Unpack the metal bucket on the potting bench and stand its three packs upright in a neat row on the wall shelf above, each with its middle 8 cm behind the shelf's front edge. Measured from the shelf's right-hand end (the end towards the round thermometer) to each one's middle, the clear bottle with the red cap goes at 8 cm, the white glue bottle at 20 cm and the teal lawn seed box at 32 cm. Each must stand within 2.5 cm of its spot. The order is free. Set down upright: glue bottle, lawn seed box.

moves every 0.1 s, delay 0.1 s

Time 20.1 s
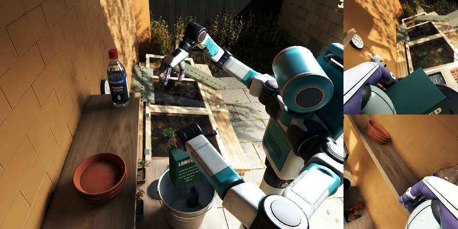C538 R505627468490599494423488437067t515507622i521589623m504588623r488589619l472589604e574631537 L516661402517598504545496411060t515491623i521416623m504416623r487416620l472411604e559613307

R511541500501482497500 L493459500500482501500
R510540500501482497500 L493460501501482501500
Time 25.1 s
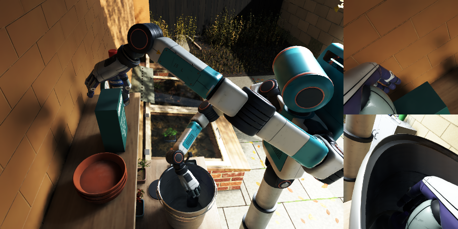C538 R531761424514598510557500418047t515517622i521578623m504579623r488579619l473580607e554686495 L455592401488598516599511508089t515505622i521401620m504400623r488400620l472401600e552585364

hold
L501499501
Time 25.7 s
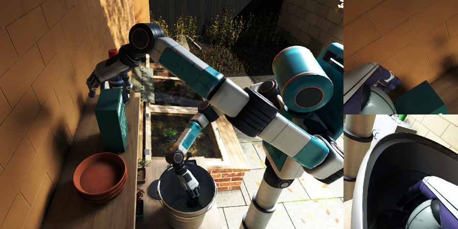C538 R530761424514598510557500418044t515518622i521576623m504577623r488578619l473579607e554686495 L456592400488598516599511508089t515505622i521401620m504400623r488400620l472401600e552585361

Rt500511500i500489500m500489500r500489500l500489501 L539499475499500501500e525483445
Rt500510500i500491500m500489500r500489500l500494500 L543499473498500501500e529486447
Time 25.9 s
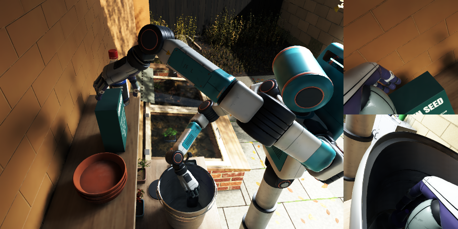C538 R531761424514598510557500418028t515525622i521568623m504569623r488569619l472570608e554686495 L466592394486598516599512508089t515505622i521401620m504400623r488400620l472401600e559579343

Rt500497500m500495500r500495500l500497500 L543499472496500501500
R501500501t500501499m500500499r500495500 L541499470495499501500
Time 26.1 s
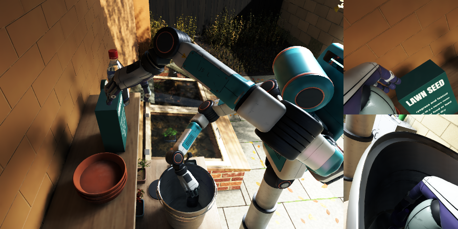C538 R531761424514598510557500418025t515525623i521565623m504564624r488564619l472567608e554686495 L475592388485598513599514508089t515505622i521401620m504400623r488400620l472401600e566576333

Rt501510497i500495499m500500499r500496500l500496500 L536500465495499501500
Rt502518495i500494499m500497499r500496500l500494500 L530500459494499502500
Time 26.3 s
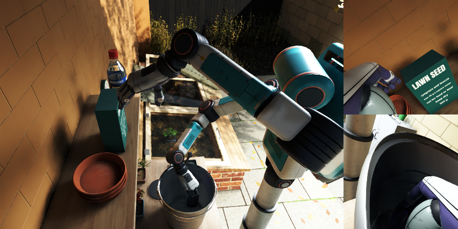C538 R531761424514598510557500418025t515524622i521564623m504565623r488562619l472567608e554686495 L482592383484598510598515508089t515505622i521401620m504400623r488400620l472401600e570576328

Rt501515496m500497499 L527500456494499502500e529502466
Rt501511497 L526500457495499501500e528505468
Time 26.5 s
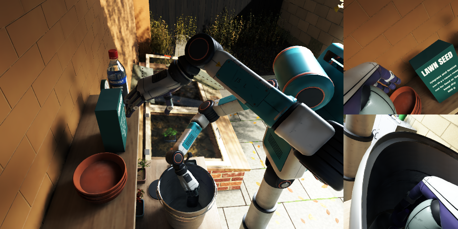C538 R531762424514598510557500418023t515528622i521566623m504565623r488560619l472563608e554686495 L488592373482598506598518509089t515505622i521401620m504400623r488400620l472401600e576576319

Ri499492498 L525499458495500501500e526509470
L522499460496500501500e524511472
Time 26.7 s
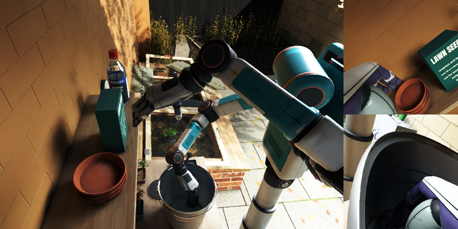C538 R531762424514598510557500418023t515527622i521565623m504565623r488559619l472562608e554686495 L495592361480598501598520508089t515505622i521401620m504400623r488400620l472401600e585579308

L518499466497500501500
L513500475
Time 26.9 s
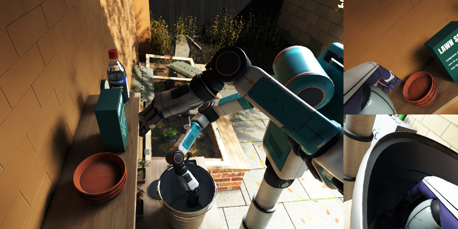C538 R531762424514598510557500418023t515527622i521565623m504565623r488559619l472561608e554686495 L499592352479598499597521508089t515505622i521401620m504400623r488400620l472401600e590581303

Rt501512497m501496499 L506500488
Rt502512496
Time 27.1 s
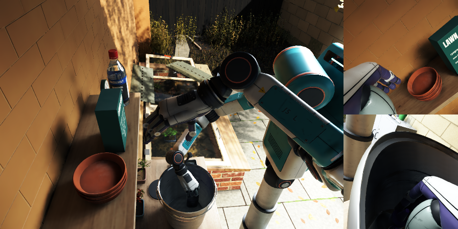C538 R531762424514598510557500418023t515527622i521565623m504565623r488559619l472561608e554686495 L501592349479598499597521508089t515505622i521401620m504400623r488400620l472401600e591583301

Rt502513496i500491498
hold
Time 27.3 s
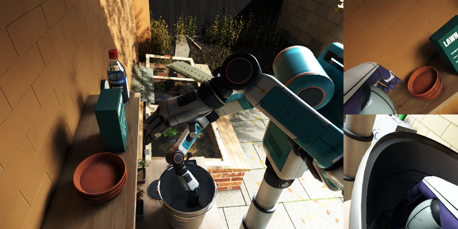C538 R531762424514598510557500418023t515528622i521565623m504565623r488559619l472561608e554686495 L500592350479598498597521508089t515505622i521401620m504400623r488400620l472401600e592583301

Rm500495498
hold
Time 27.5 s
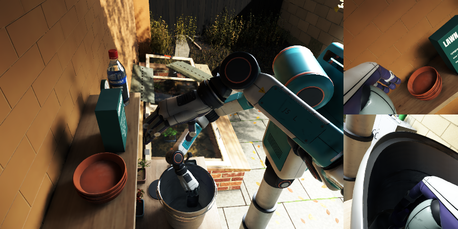C538 R531762424514598510557500418023t515528622i522565623m504565623r488559619l472561608e554686495 L500592349479598498597521508089t515505622i521401620m504400623r488400620l472401600e592583301

Rt501514496 L502499499
R501500500i499490498
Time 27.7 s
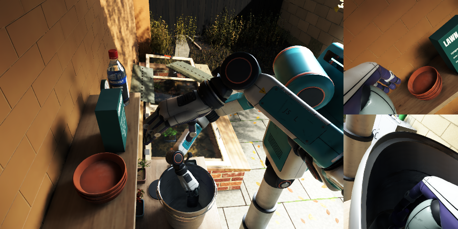C538 R531762424514598510557500418023t515528622i522565623m504565623r488559619l472561608e554686495 L501592349479598498597521508089t515505622i521401620m504400623r488400620l472401600e592583301

R501499499t501515495
hold
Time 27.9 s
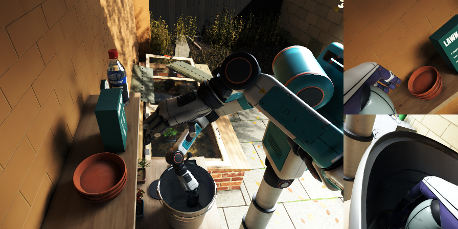C538 R531762424514598510557500418023t515528622i522565623m504565623r488559619l472561608e554686495 L501592349479598498597521508089t515505622i521401620m504400623r488400620l472401600e592583301

Rt502515495 L502499499
R500500500t502515495m500495498
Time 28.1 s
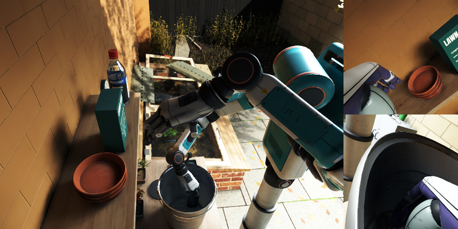C538 R531761423514598510557500418022t515528622i521565623m504565623r488559619l472561608e554686495 L501592349479598498597521508089t515505622i521401620m504400623r488400620l472401600e592583301

R500493501i499489498 L499500501
R500482500e496490508
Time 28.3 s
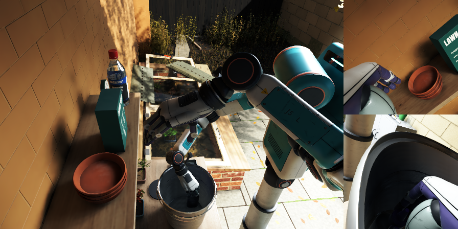C538 R531761424514598510557500418022t515528622i521566623m504565623r488559619l472561608e554686495 L501592349479598498597521508089t515505622i521401620m504400623r488400620l472401600e592583301

R500470500 L501499501
R501461500
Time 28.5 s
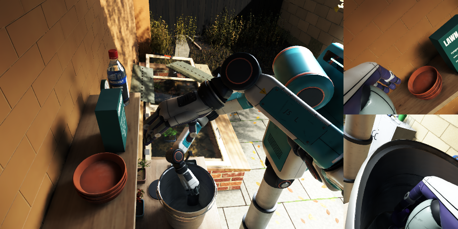C538 R531755424514598510557500418022t515528622i521565623m504565622r488559619l472561608e553683498 L501592349479598498597521508089t515505622i521401620m504400623r488400620l472401600e592583301

R500453499
R500448500
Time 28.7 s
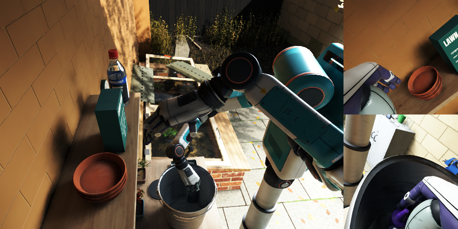C538 R531745424514599510557500418022t515527622i521565623m504565622r488559619l472561608e552679501 L501592349479598498597521508089t515505622i521401620m504400623r488400620l472401600e592583301

R500445500
R501445500e493476510
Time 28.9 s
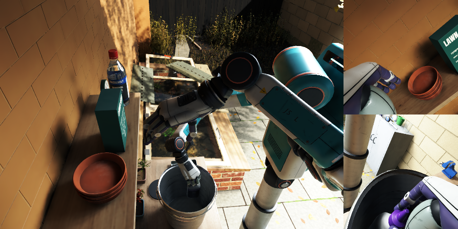C538 R531736424514599510557500418022t515527622i521565623m504565622r488559619l472561608e551677502 L501592349479598498597521508089t515505622i521401620m504400623r488400620l472401600e592583301

R500445500e492475508
R500444500e492477506
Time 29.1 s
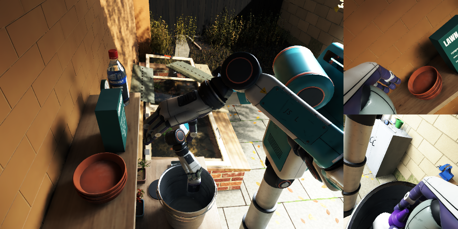C538 R531720424514599510557500418022t515527622i521565623m504565622r488559619l472561608e549669505 L501592349479598498597521508089t515505622i521401620m504400623r488400620l472401600e592583301

R500444500500505499500e495479508
R500445500500511499500e498478511
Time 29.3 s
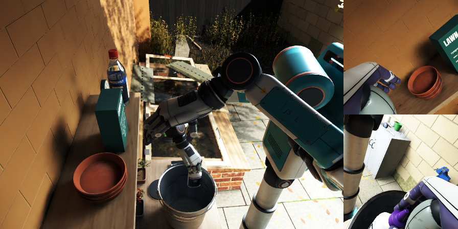C538 R531708424514599509554500416022t515527622i521565623m504565622r488559619l472561608e548664507 L501592349479598498597521508089t515505622i521401620m504400623r488400620l472401600e592583301

R498447501500515500500e500477512
R495449502500517500500e502478513
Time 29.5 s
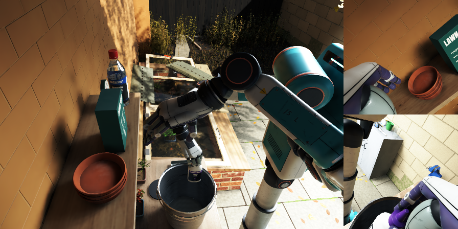C538 R530696424515599508544500410022t515527622i521565623m504565622r488559619l472561608e548659510 L501592349479598498597521508089t515505622i521401620m504400623r488400620l472401600e592583301

R491453503500518500500e502479511
R489458503500519499500e503480511
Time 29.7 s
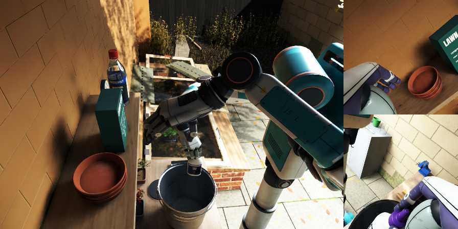C538 R529686424516599506532500405022t515527622i521565623m504565622r488559619l472561608e548654513 L501592349479598498597521508089t515505622i521401620m504400623r488400620l472401600e592583301

R487461504500519499500
R487463504500518500500
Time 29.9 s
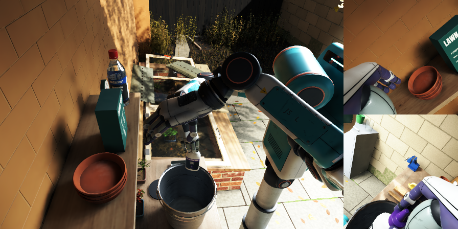C538 R526679425517598504521500402022t515527622i521565623m504565622r488559619l472561608e549652514 L501592349479598498597521508089t515505622i521401620m504400623r488400620l472401600e592583301

R487465504500518500500
R488466504500519500500
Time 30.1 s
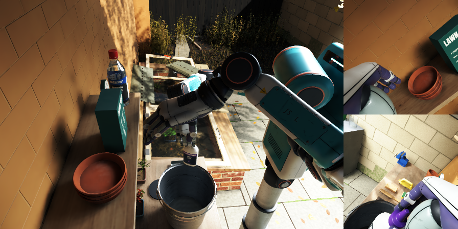C538 R523670426518598501503500400022t515527622i521565623m504565622r488559619l472561608e549646516 L501592349479598498597521508089t515505622i521401620m504400623r488400620l472401600e592583301

R487467504500519500500
R488468504500519501500
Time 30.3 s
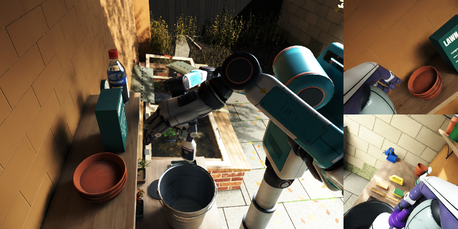C538 R520662427518598498488501401022t515527622i521565623m504565622r488559619l472561608e550643517 L501592349479598498597521508089t515505622i521401620m504400623r488400620l472401600e592583301

R488468504500519501500
R488468504500518500500
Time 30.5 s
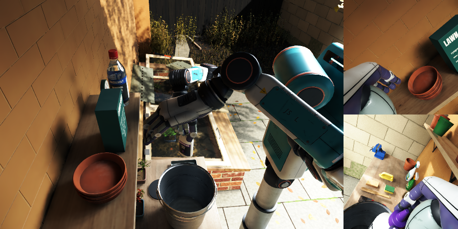C538 R517655427517599496474500404022t515527622i521565623m504565622r488559619l472561608e550639518 L501592349479598498597521508089t515505622i521401620m504400623r488400620l472401600e592583301

R488469504500518500500
R488469504500519500500e502480502
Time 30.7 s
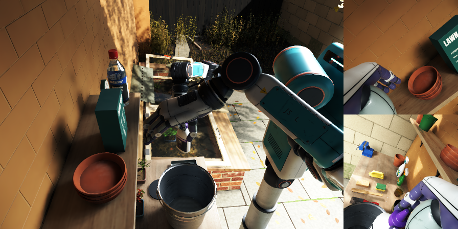C538 R514649428516598493460500408022t515527622i521565623m504565622r488559619l472561608e550636519 L501592349479598498597521508089t515505622i521401620m504400623r488400620l472401600e592583301

R489468504500519500500
R490468504500519501500
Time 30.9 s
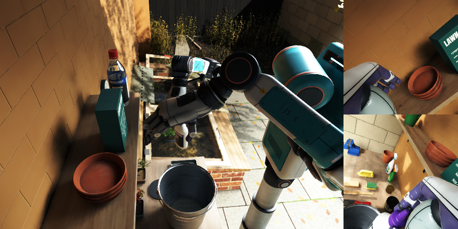C538 R511644429516598492450501413022t515527622i521565623m504565622r488559619l472561608e551633519 L500592349479598499597521508089t515505622i521401620m504400623r488400620l472401600e592583301

R489469504500518501500
R487469503500518500500
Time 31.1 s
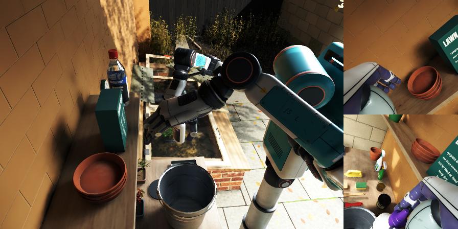C538 R510637430514598489438500422022t515527622i521565623m504565622r488559619l472561608e551629519 L501592349479598499597521507089t515505622i521401620m504400623r488400620l472401600e592583301

R484469502500518500500
R483469503500519500500
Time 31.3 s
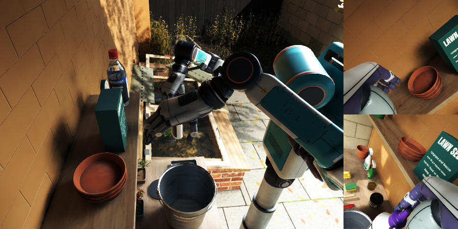C538 R505628430512598487425500434022t515527622i521565623m504565622r488559619l472561608e549623516 L501592349479598498597521508089t515505622i521401620m504400623r488400620l472401600e592583300

R482468504500519500500
R480468504500518501500
